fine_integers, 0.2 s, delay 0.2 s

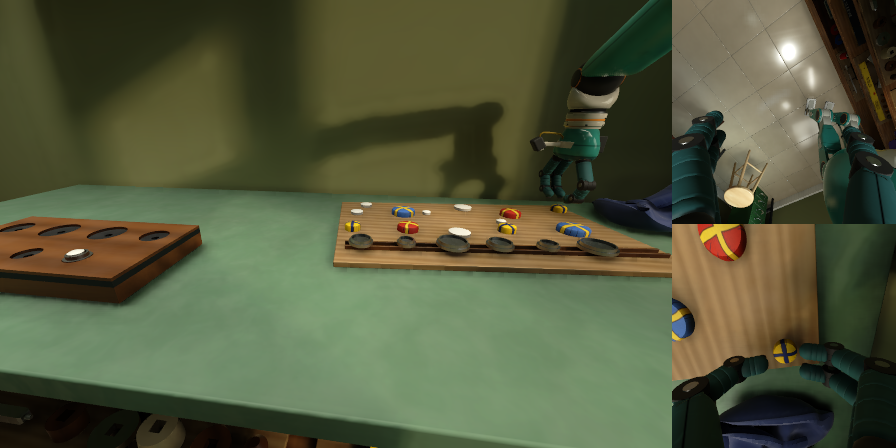R 297 -793 34, 0 0 -100, 66 -75 0, 30, tips 0 -24 129, 12 23 130, -12 23 131. L 271 425 312, -1 1 -100, 12 -99 -1, 126, tips 0 75 145, 12 -74 147, -12 -74 147. Base. Head -40 21. Camera 171 -60 198, 72 -60 -36, -64 -77 0
29694,-79347,3360,29371,11117,1,2972,0,-2403,12924,1152,2278,13050,-1151,2279,13065,27149,42496,31179,-31276,-1849,72,12610,0,7513,14545,1151,-7405,14655,-1152,-7405,14655,0,0,0,-6979,3676

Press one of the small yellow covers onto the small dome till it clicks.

29621,-79497,1289,29354,11109,-4,2408,0,-1803,12924,1151,1878,13050,-1151,1879,13065,27155,42486,31184,-31274,-1851,75,12610,0,7513,14545,1152,-7405,14655,-1152,-7405,14655,5,6,1,-6974,3676
